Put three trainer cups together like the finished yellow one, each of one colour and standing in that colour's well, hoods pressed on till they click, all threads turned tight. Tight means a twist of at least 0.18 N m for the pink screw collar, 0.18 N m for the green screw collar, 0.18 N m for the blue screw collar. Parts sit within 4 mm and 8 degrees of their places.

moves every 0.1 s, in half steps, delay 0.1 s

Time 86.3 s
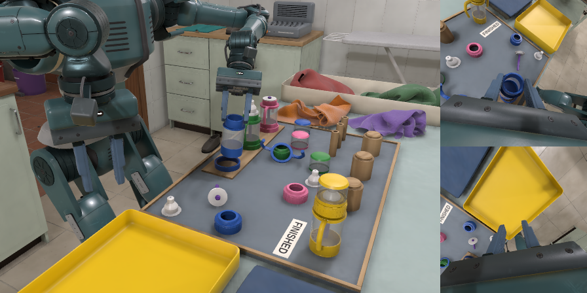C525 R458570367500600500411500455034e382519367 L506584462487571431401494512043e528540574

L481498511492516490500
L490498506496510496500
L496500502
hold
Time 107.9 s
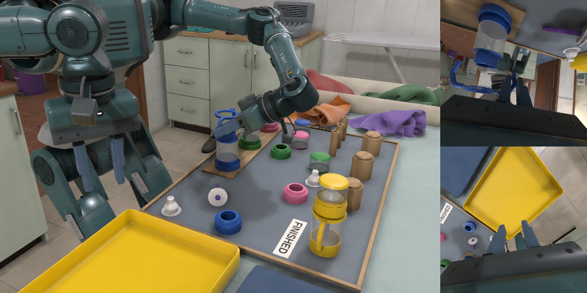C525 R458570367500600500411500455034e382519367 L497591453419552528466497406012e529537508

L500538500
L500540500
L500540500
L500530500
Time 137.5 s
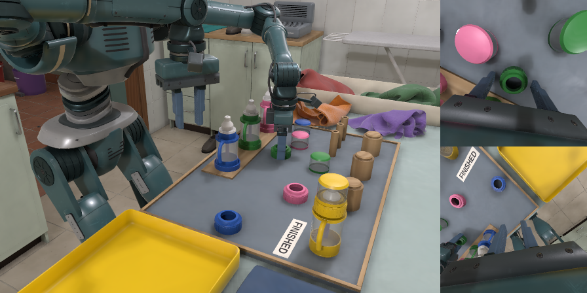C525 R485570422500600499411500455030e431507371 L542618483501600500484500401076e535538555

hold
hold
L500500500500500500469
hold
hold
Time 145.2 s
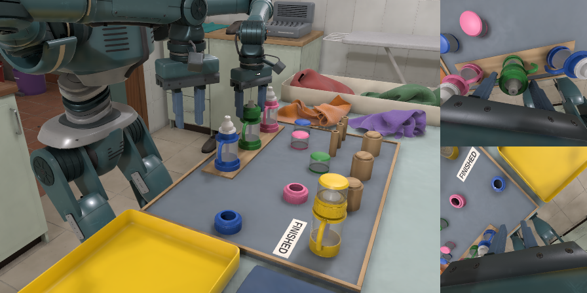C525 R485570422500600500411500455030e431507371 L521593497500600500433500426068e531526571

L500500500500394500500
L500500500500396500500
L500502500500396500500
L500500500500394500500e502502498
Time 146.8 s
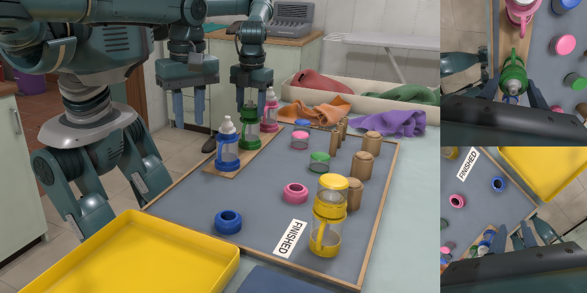C525 R485570422500600499411500455030e431507371 L521594497500600500580500440054e531527571

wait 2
L500504500500512500500
L500508500500528500500
L500508500500562500500
L500508500500594500500
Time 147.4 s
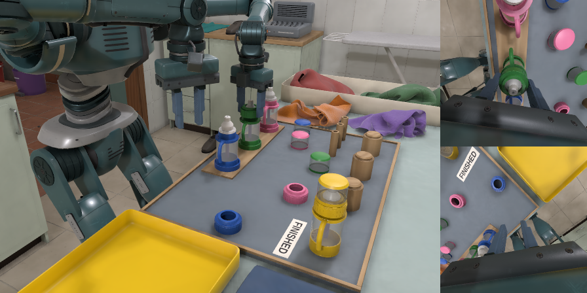C525 R484570422500600499411500455030e431507371 L521594496500600500563500423054e531527571

L500508500500608500500e502498500
L500508500500612500500e500494500
L500508500500612500500e500496500
L500508500500612500500e500500500
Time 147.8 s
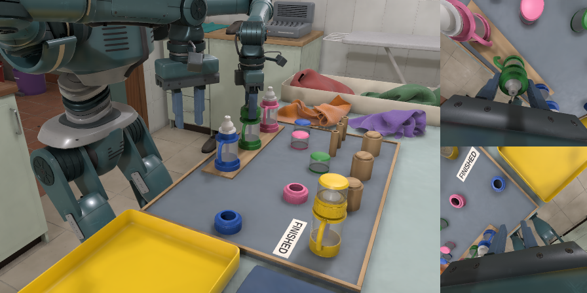C525 R484570422500600499411500455030e431507371 L521594496500600500487501401054e531526570

L498508502500614500500e500502504
L498508502500612502500e500500504
L498508500500612502500e500496500
L498508500500612502500e500496502
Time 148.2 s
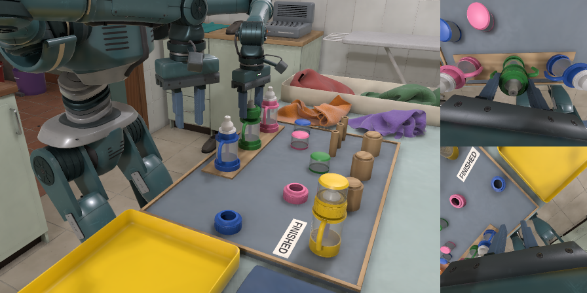C525 R485570422500600499411500455030e431506371 L521594496501600500418501443054e531525570

L498508502500614502500
L498508502500612502500
L498508502500612502500
L498508502502612502500e500498496
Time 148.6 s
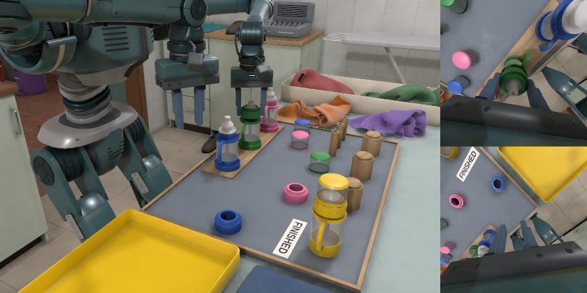C525 R485570422500600500411500455030e431506371 L521594496501600499403501523054e531525570

L498508502502612502500e502494496
L498508502502612502500e500496498
L498508502502612500500e502498500
L498508502502612500500e500504496
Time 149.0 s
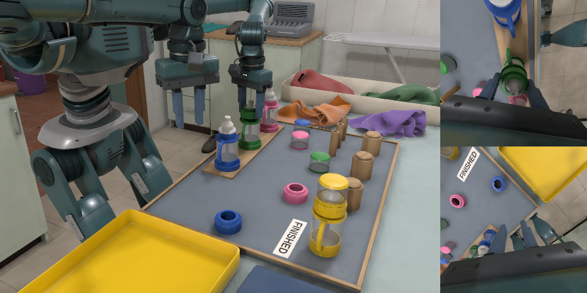C525 R484570422500600500411500455030e431507371 L521594496501600499452501588054e531524570

L500508502502614502500e502496496
L500508502502612500500
L498508502502612500500
L498508502502612500500
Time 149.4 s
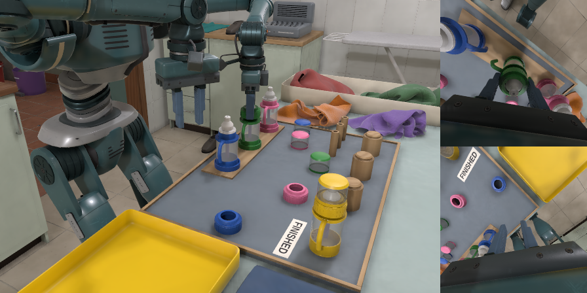C525 R484570422500600499411500455030e431506371 L521594496500600499533501594054e531523570

L500508502502612500500
L500508502502610500500e500496496
L500508502502610500500e500494492
L500508502502604498514e502494498
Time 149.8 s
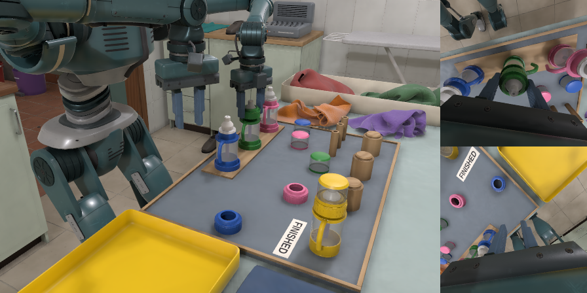C525 R484571422500600500411500455030e430508371 L521594496500600499592501538054e531523570

L500508502502564498500e502500494
Le502500496
L500500500500504500500
R500498500 L500496498500498500500
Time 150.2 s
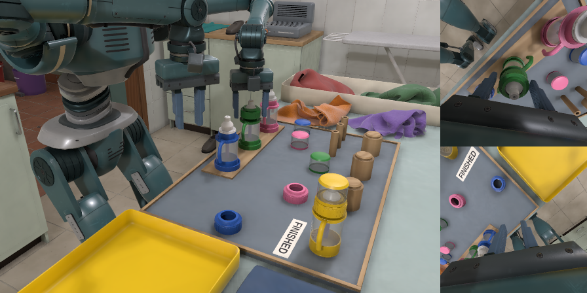C525 R485570422500600500411500455030e431507371 L521595497500600500599500510068e531522569

L500496500500488500500
L500492500500472500500
L500494500500438500500
L500498500500408500500
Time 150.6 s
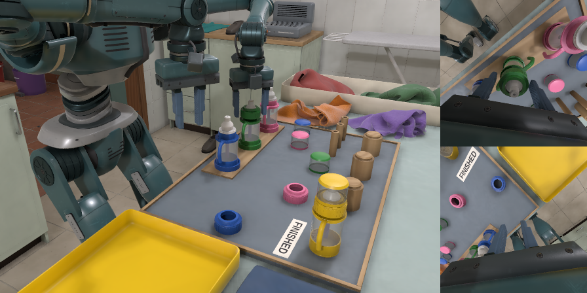C525 R485570422500600499411500455030e431507371 L521594497500600500594500534068e531522569

L500500500500392500500e500500500
L500500500500390500500
L500500500500390500500
L502500500500390500500
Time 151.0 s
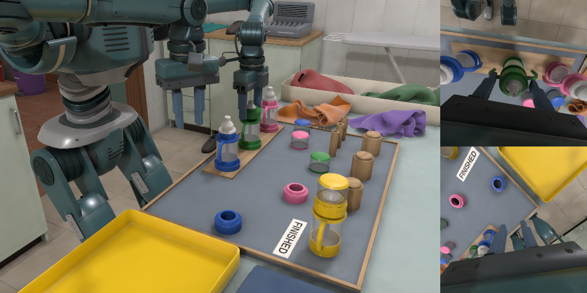C525 R485570422500600500411500455030e431507371 L521594497500600500539500592068e531523570

L502500500498390500500e498500500
L500502500500390500500
L498500500500390500500
L500500500500390500500
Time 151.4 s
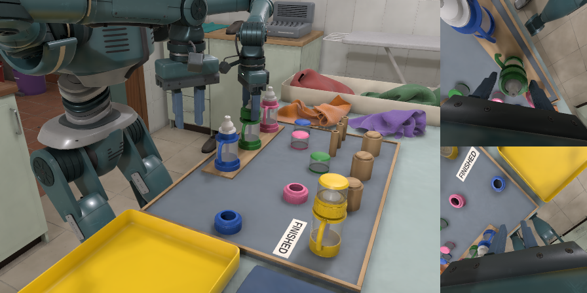C525 R485570422500600499411500455030e431507371 L521594497500600500458500591068e531524570

L500500500500390500500e500500500
L500500500500388500500
L500500500500388498500
L500502500500390500500
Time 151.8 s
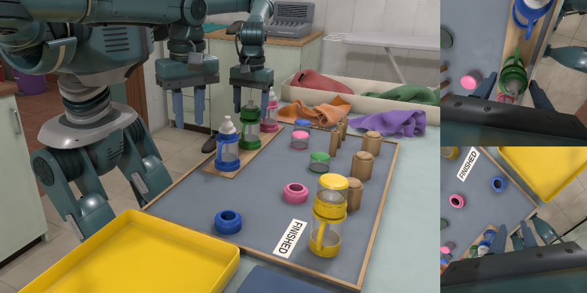C525 R485570422500600500411500455030e431507371 L521594497500600500405500530068e531525570

L500500500500390500500e500502500
L500500500500390500500
L500500500500390500500
L500500500500390500500e500500502
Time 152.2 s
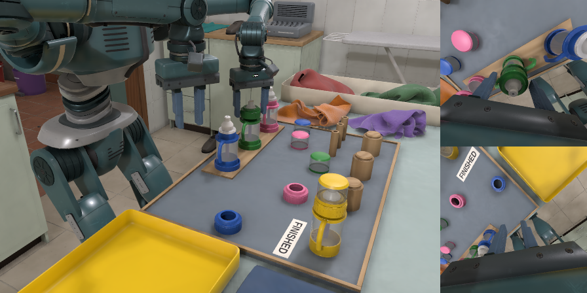C525 R485570422500600500411500455030e431507371 L521594497500600500413500450068e531526570

L500500500500388498500
L500500500500390498500
L500500500498390500500
L500500500498390500500e498500500
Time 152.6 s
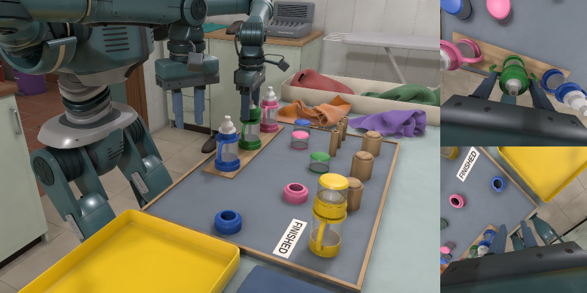C525 R485570422500600500411500455030e431507371 L521594496500600500479500402068e531527571

L500500500500388500500
L500500500500390500500
L500500500500390500500
L500500502500398500500e500500500
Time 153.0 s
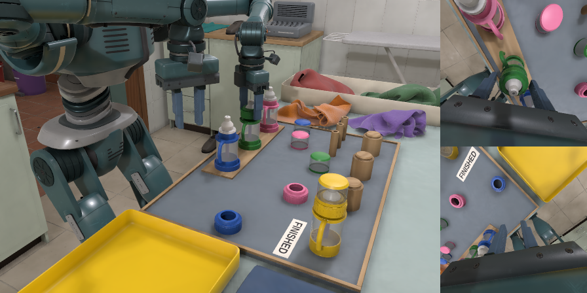C525 R485570422500600499411500455030e431507371 L521594497500600500558500419068e531527571

L500500500500434500500
hold
hold
L500500500500500500476
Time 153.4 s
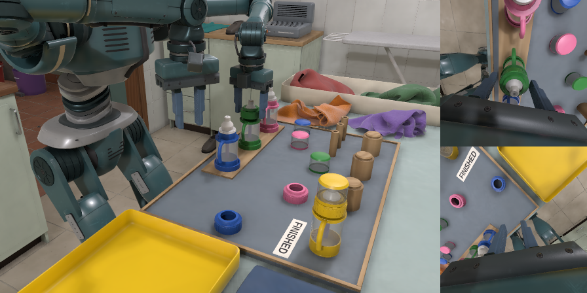C525 R485570422500600500411500455030e431507371 L521594497500600500579500439068e531527570

hold
hold
hold
hold
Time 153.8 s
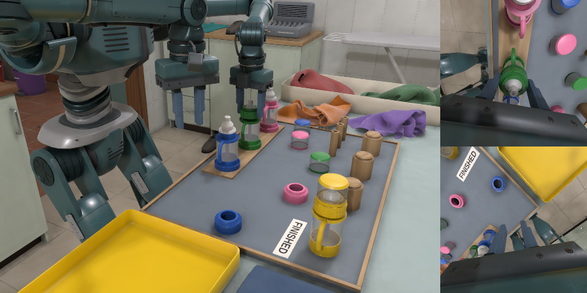C525 R485570422500600500411500455030e431507371 L521594497500600500579500439054e531527570

hold
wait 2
L500504500500512500500
L500506500500528500500
L500508500500562500500
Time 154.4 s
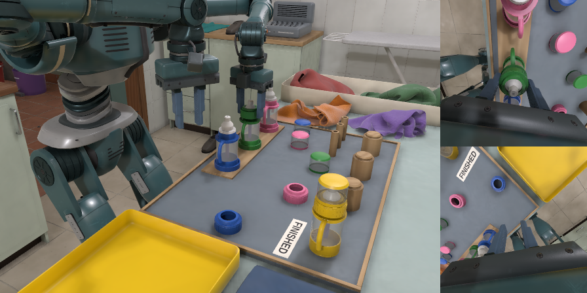C525 R484570422500600499411500455030e431507371 L521594497500600500573500432054e531527570

L500508500500594500500
L500508500500608500500e502498500
L500508500500612500500e500492502
L500508500500612500500e500494500
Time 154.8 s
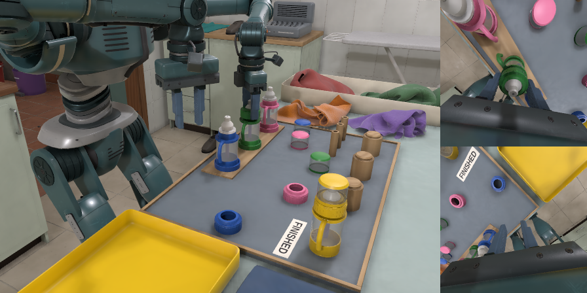C525 R485570422500600499411500455030e431506371 L521594496500600500506500400054e531526570

L500508500500612502500e500498500
L498508500500610502500
L498508502500612500500
L498508502500612500500
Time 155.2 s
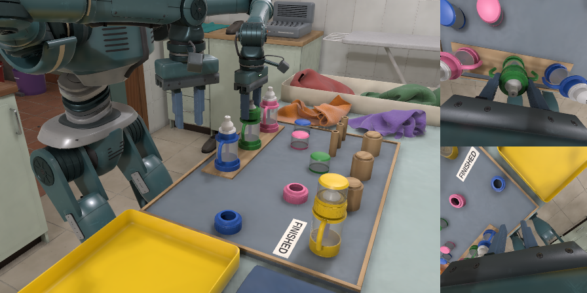C525 R484570422500600500411500455030e431507371 L521595496501600500430500428054e531526570

L500508502500612502500e500498502
L500508502502612502500e500494498
L498508502502612500500e502494498
L498508502502612500500e500500496
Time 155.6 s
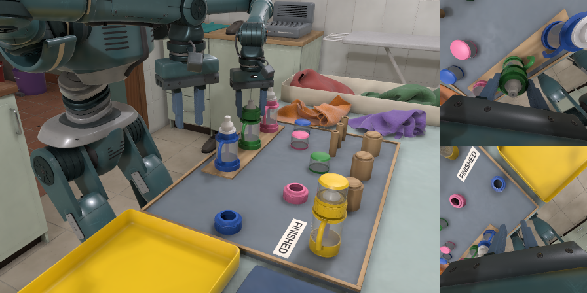C525 R484570422500600500411500455030e431506371 L521595496501600500400501504054e531524570

L500508502502612502500e500500496
L500508502502612502500e500502496
L500508502502614500500e502496500
L498508502502614500500e502496496
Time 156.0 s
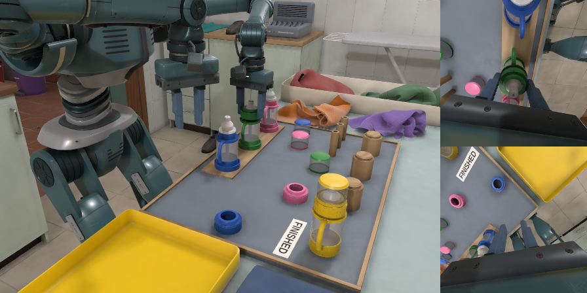C525 R485570422500600500411500455030e431506371 L521595496500600499436501577054e531524570

L500508502502610500500e500500494
L500508502502612500500e500502496
L500508502502614500500e502496500
L500508502502612500500
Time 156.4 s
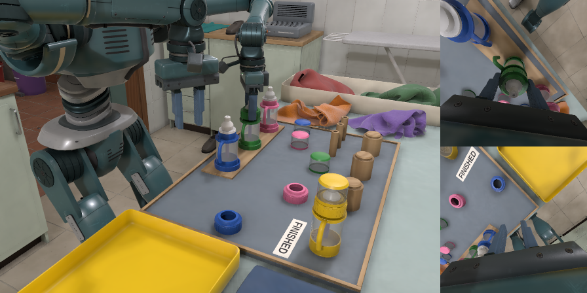C525 R485570422500600500411500455030e431506371 L521595496500600499514501599054e531523570

L500508502502612500500
L500508502502612500500
L500508502502612500500
L500508502500614498500e500492498
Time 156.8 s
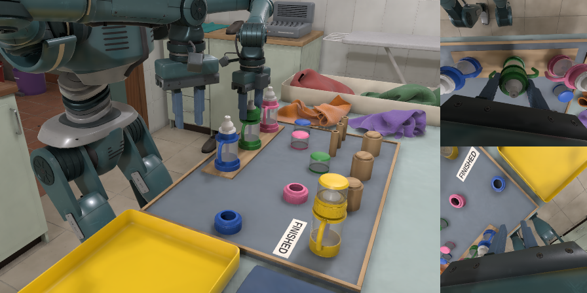C525 R484570422500600499411500455030e431506371 L521595496499600500583501556054e531523570

L500508502500604498514
L500508500502566498500
L500504500502524498500
L500500500500504500500
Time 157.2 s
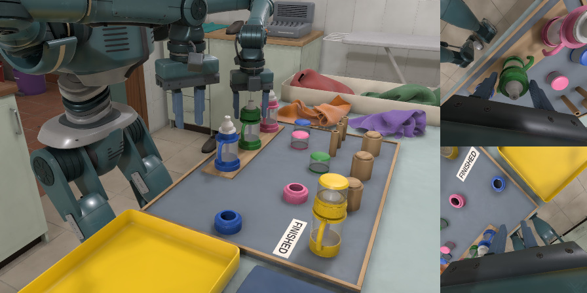C525 R485570422500600500411500455030e431507371 L521596497500600500600500509068e531522569

hold
hold
hold
L500496500
L500492500500492500500
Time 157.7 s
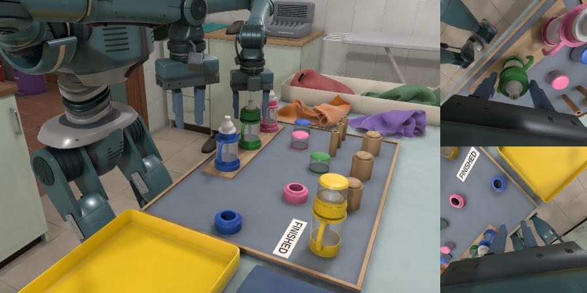C525 R485570422500600499411500455030e431507371 L521596497500600500600500509068e531522569

L500494500500454500500
L500498500500412500500
L500500500500394500500
L500500500500390500500e500500500
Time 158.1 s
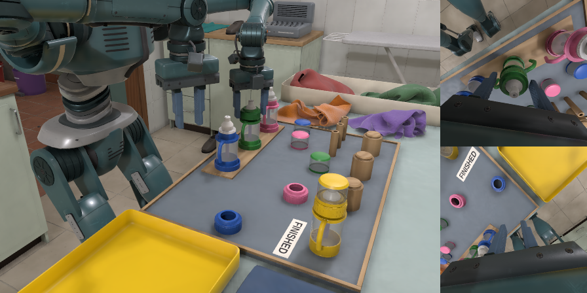C525 R485570422500600500411500455030e431507371 L521595497500600500586500552068e531523569

L500500500500390500500
L500500500500390500500
L500502500500388500500
L500500500500388500500e500500500
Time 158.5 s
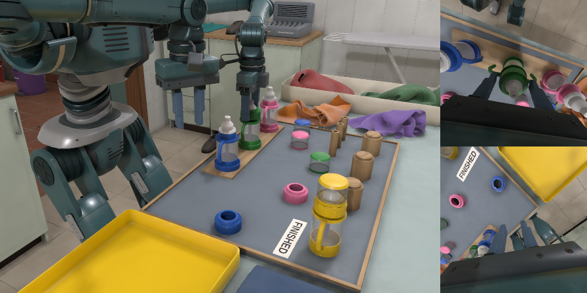C525 R485570422500600500411500455030e431507371 L521595497500600500519500598068e531523570

L500500500500390500500
L500498500500398500500
L500482500500436500500
L500460498
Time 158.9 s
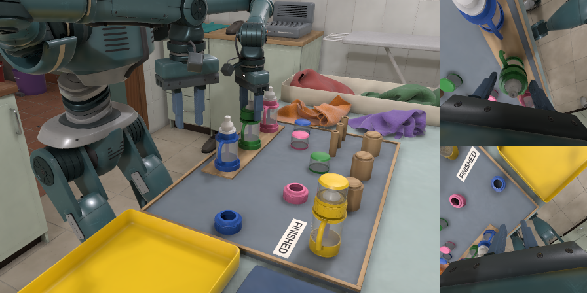C525 R485570422500600499411500455030e431507371 L521594497500600500446499584068e531523570

L502432494500494498500e498466504
L505416482500492500508e500458490
L514442447500482500500e512466448
L528482413500474500500
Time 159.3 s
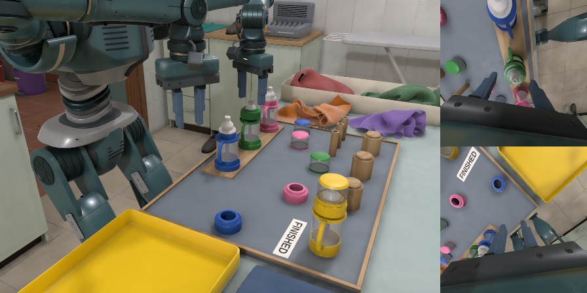C525 R485570422500600499411500455030e431506371 L521581495500600500440500580071e531517569

L533508395500472500500
L533520393500470500500
L531524395500470500500
L533524395498470500500
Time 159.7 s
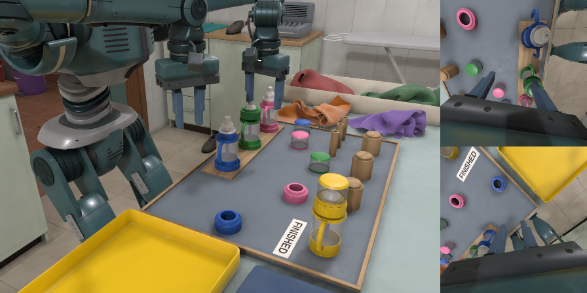C525 R485570422500600499411500455030e431507371 L529581471500600501422499563076e536517543

L533524393498470498500
L533526395498470498500
L533534397498470498500
L530544401498470500500
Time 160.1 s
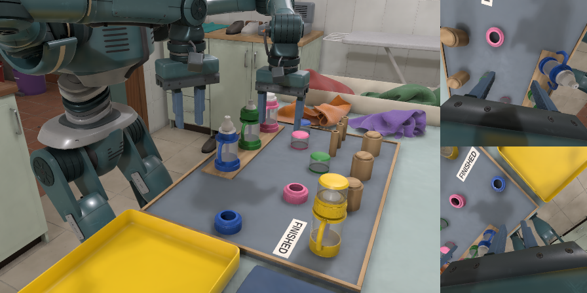C525 R485570422500600499411500455030e431507371 L536586448500600500410499544076e534521520

L528564415500470500500
L523578433500472498500
L514580459498476498500
L509570480498482498500
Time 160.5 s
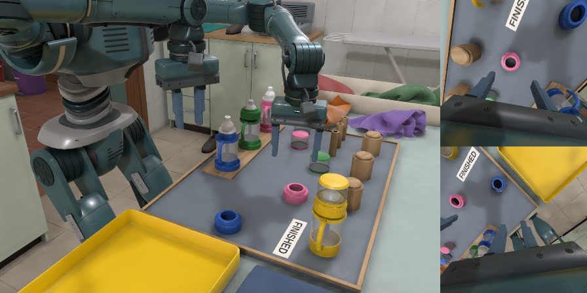C525 R485570422500600499411500455030e431507371 L541600431499600500403499523076e527532503

L506544494500490498500
L502520498
hold
hold
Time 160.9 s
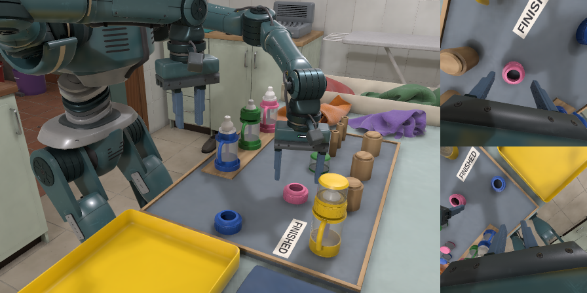C525 R485570422500600499411500455030e431507371 L542608430500600500401500517076e525535501

hold
L500518502
L500536500
L500546500
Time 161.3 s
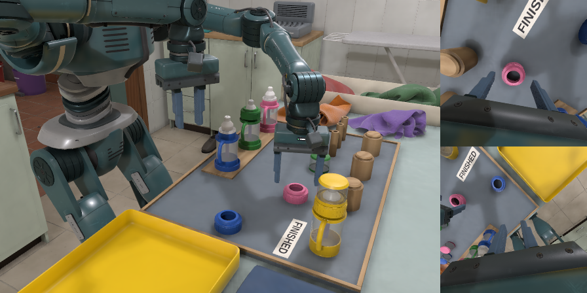C525 R485570422500600499411500455030e431507371 L542612430500600500401500517076e525537501

L502542500
L500530500
L500514500
hold
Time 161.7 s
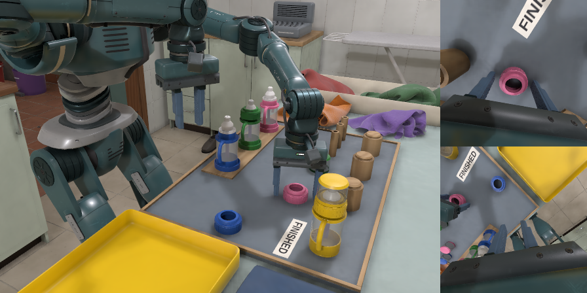C525 R485570422500600499411500455030e431507371 L542618430500600500401500517076e523541499

hold
L500500500498500500469
hold
L500500500500500500500
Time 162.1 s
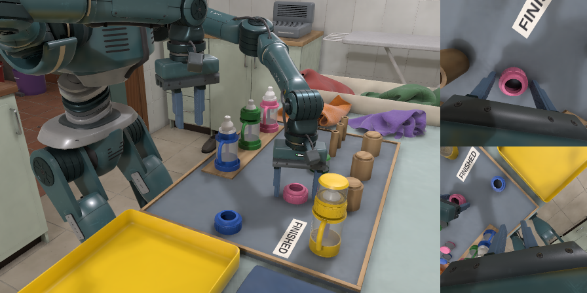C525 R485570422500600499411500455030e431507371 L542619430500600499401500517064e524541500

hold
hold
hold
L500496500
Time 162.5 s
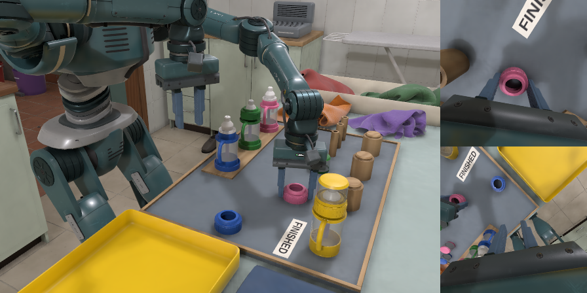C525 R485570422500600499411500455030e431507371 L542618430500600500401500517054e524541500

L500480502500496500500
L500460504500490500500
L499438520500480500500
R502502498500500500540 L500422540500472500500e536442554
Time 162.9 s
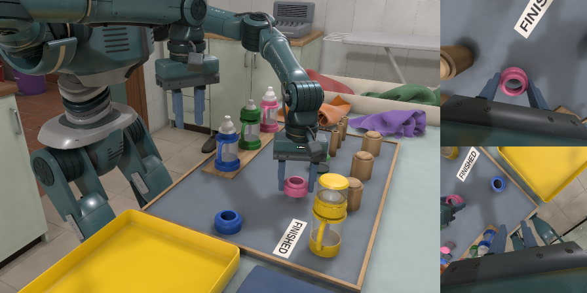C525 R485570422500600500411500455030e431507371 L541610431500600500400500509054e527536503

R513508489500500500540 L499426564500466500500e541436574
R523518477500502500540 L496440582502464502500e536450586
R538542464500502500533 L498454592502464502500
R546568454 L498464598500466500500
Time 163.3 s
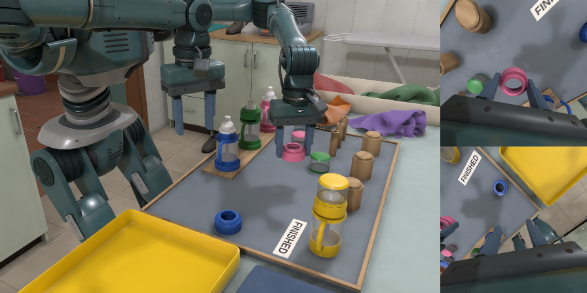C525 R490575417500600500410500455061e432509371 L541596448501600499402500483054e534524522

R548580450 L498472600500466500500
R546582452 L498472602500464502500
R540586460 L498472602502464502500
R533590467e524538507 L498474602502464502500
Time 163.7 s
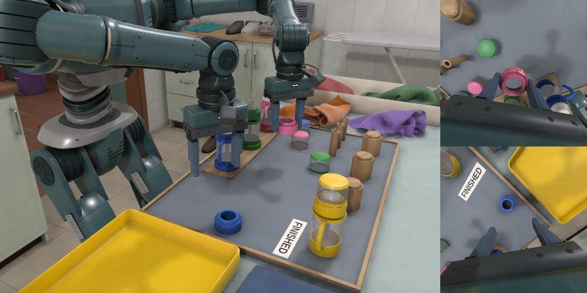C525 R500593407499600500410499455076e437519371 L540590470501600499409500458054e536520544

R521584477 L498474602502464502500e485480603
R511566488 L498472602500466500500
R504538496500500498500 L498472602500466500500
R500514500 L497474604502464502500
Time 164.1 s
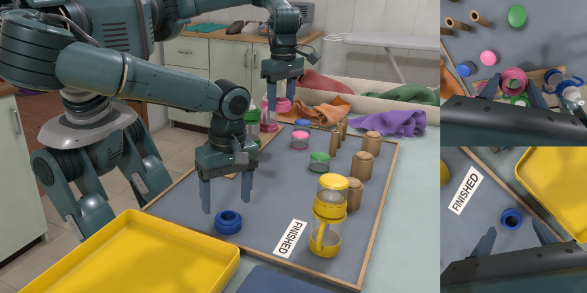C525 R503607404500600500411500455076e440526372 L540584492501600499423500436054e532517567

L497474604502464502500
L498472602502464500500
L498474600502466500500
L498482598502466502500
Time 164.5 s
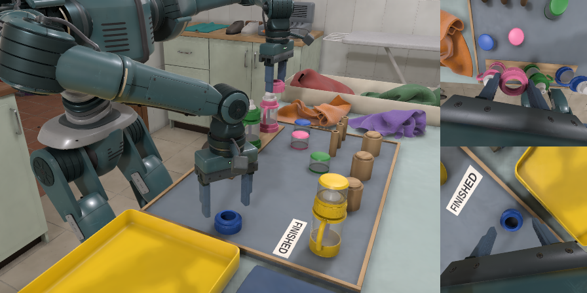C525 R503608404500600500411500455076e440526372 L539578514501600499444500417054e520519588

L499500578500472502500
L500518554500478500500
L499518526502488500500
L500510508
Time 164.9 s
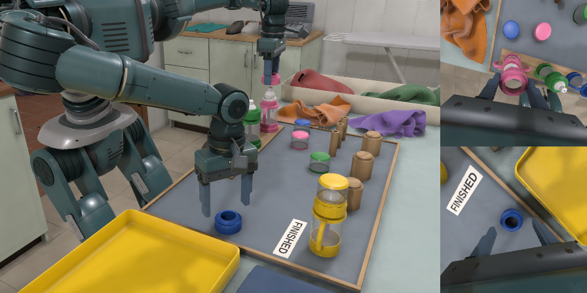C525 R503608404500600500411500455076e440526372 L538580527500600499458499409054e512523598

hold
hold
hold
R504518502 L500520502
R508534504500498500500 L500538502
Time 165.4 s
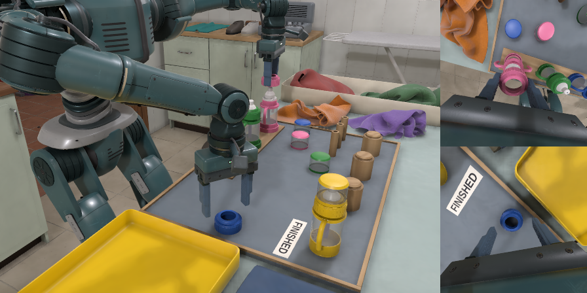C525 R503608404500600500411500455076e441527372 L538580527500600500458500409054e512523598

R506542504 L500546502e500500500
R502538502 L502544502500500498500
R500526498 L502538500
R500514500500500500468 L500532500
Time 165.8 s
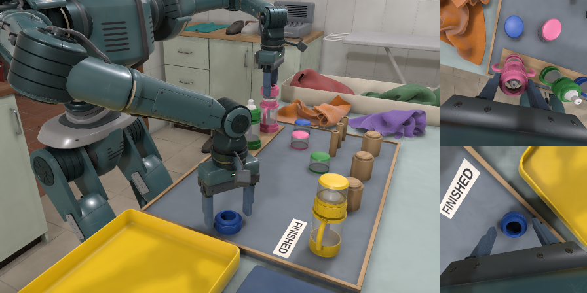C525 R504616405500600500411500455076e443530374 L539590527500600500458500409054e512524597

L500520500
R500502500 L500512500500508500500
L500512500500546500500
L500512502500588502500
